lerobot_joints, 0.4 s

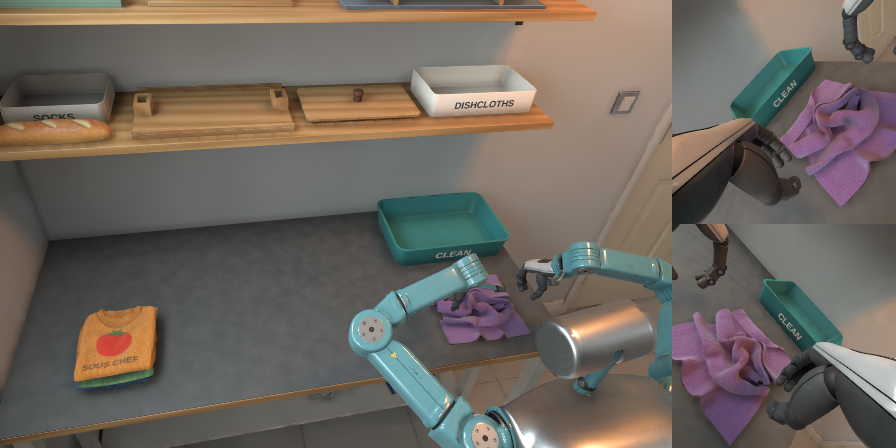R joints 132 42 -83 116 85 -87 65, 546 -127 926, -10 1 -99, 98 19 -10, 24, tips 16 30 123, 21 68 125, 4 70 125. L joints 130 38 -80 113 84 -89 65, 549 108 925, -11 0 -99, -97 20 10, 24, tips 16 -30 123, 21 -68 124, 4 -70 125. Torso joints 80. Base. Camera -248 696 1950, 73 -22 -64, -23 -97 7
{"right_j1.pos": 132.5, "right_j2.pos": 41.9, "right_j3.pos": -83.1, "right_j4.pos": 115.6, "right_j5.pos": 85.2, "right_j6.pos": -86.8, "right_j7.pos": 64.7, "right_grip.pos": 26, "right_thumb_x.pos": 15.8, "right_thumb_y.pos": 29.6, "right_thumb_z.pos": 123.1, "right_index_x.pos": 21.1, "right_index_y.pos": 67.7, "right_index_z.pos": 124.7, "right_middle_x.pos": 4.0, "right_middle_y.pos": 70.4, "right_middle_z.pos": 124.8, "left_j1.pos": 129.7, "left_j2.pos": 37.9, "left_j3.pos": -80.2, "left_j4.pos": 113.3, "left_j5.pos": 83.8, "left_j6.pos": -88.9, "left_j7.pos": 65.1, "left_grip.pos": 25, "left_thumb_x.pos": 15.6, "left_thumb_y.pos": -29.9, "left_thumb_z.pos": 123.0, "left_index_x.pos": 20.8, "left_index_y.pos": -68.2, "left_index_z.pos": 124.3, "left_middle_x.pos": 3.8, "left_middle_y.pos": -70.3, "left_middle_z.pos": 124.6, "t1.pos": 80.2, "forward.pos": 0.0, "left.pos": 0.0, "turn_left.pos": 0.0}

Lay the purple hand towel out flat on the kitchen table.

{"right_j1.pos": 129.3, "right_j2.pos": 45.3, "right_j3.pos": -87.1, "right_j4.pos": 128.0, "right_j5.pos": 75.5, "right_j6.pos": -82.2, "right_j7.pos": 72.1, "right_grip.pos": 38, "right_thumb_x.pos": 14.9, "right_thumb_y.pos": 21.1, "right_thumb_z.pos": 124.4, "right_index_x.pos": 21.1, "right_index_y.pos": 72.6, "right_index_z.pos": 125.6, "right_middle_x.pos": 4.0, "right_middle_y.pos": 72.4, "right_middle_z.pos": 125.5, "left_j1.pos": 126.3, "left_j2.pos": 38.4, "left_j3.pos": -84.4, "left_j4.pos": 124.0, "left_j5.pos": 73.9, "left_j6.pos": -84.7, "left_j7.pos": 73.3, "left_grip.pos": 38, "left_thumb_x.pos": 15.5, "left_thumb_y.pos": -21.3, "left_thumb_z.pos": 124.0, "left_index_x.pos": 21.1, "left_index_y.pos": -72.0, "left_index_z.pos": 124.9, "left_middle_x.pos": 3.8, "left_middle_y.pos": -72.5, "left_middle_z.pos": 125.1, "t1.pos": 80.4, "forward.pos": 0.0, "left.pos": 0.0, "turn_left.pos": 0.0}
